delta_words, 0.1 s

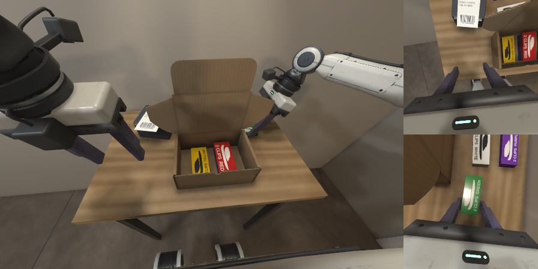R 185 364 381, -37 93 -2, -4 0 100, 57. L -177 239 165, -2 98 21, 100 0 10, 76. Base. Head -6 47. Camera 384, 0 73 69, 100 0 0

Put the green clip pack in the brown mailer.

R right 0 tipaway 0 close 9 L right 0 B500500500
